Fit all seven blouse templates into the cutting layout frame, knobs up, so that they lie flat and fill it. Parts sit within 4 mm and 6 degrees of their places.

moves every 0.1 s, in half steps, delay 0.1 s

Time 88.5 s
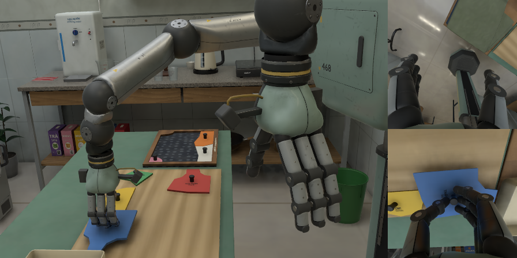C519 R444628464501600499492499400013t500486644i523510646m500517647r477511646e492526514 L528564369500600499461500592126t500576645i523426647m500426647r477426647e593478335

R503482502
R502490501
hold
hold
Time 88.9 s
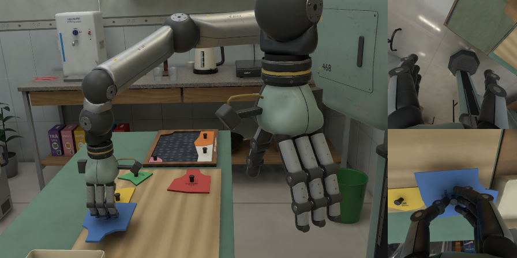C519 R444625464501600499492499400013t500486644i523510646m500517647r477511646e492524514 L528564369499600499461500592126t500576645i523426647m500426647r477426647e593478335

hold
R506488509
R510478520500504500500
R516476545500510500500
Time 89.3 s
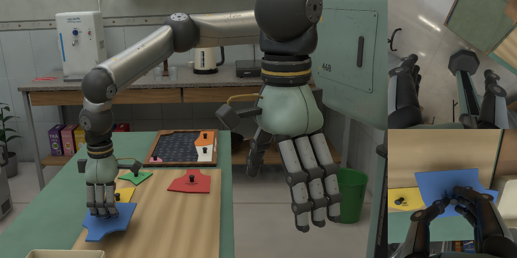C519 R445623465501600499492499400013t500486644i523510646m500517647r477511646e492523517 L528564369500600499461500592126t500576645i523426647m500426647r477426647e593478335

R527482571498516499500e501480578
R534488594498526499500
R539494607498534499500
R543498615500540500500
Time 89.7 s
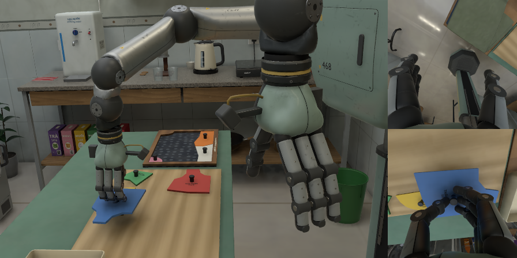C519 R449620478501600499480499402013t500486644i523510646m500517647r477511646e493520532 L528564369499600499461500592126t500576645i523426647m500426647r477426647e592478335

R543498613500544500500
R543500613498546499500
R543500613500550497500
R543500615501552498500e552500590
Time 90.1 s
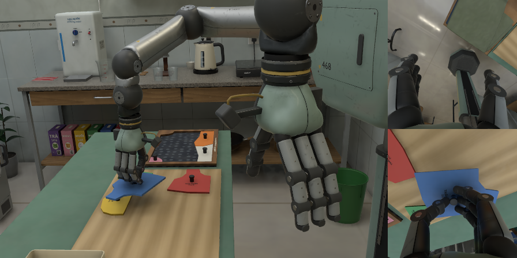C519 R457620503500600499449499414013t500486644i523510646m500517647r477511646e500521558 L529564370499600499461500592126t500576645i523426647m500426647r477426647e593478335

R543498613500552500500
R543498613500554500500
R540498613500554500500
R542500614501552498500
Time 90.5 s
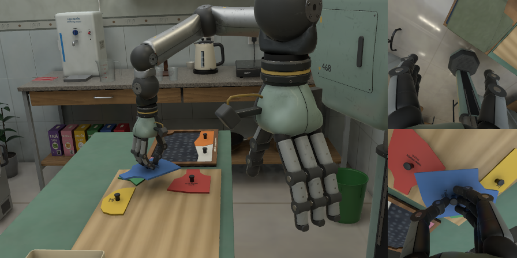C519 R465620529500600499420499441013t500486644i523510646m500517647r477511646e514522579 L528564370499600499461500592126t500576645i523426647m500426647r477426647e593479335

R543498613501550498500
R541498611500548500500
R541500611500546500500
R541504611500540500500
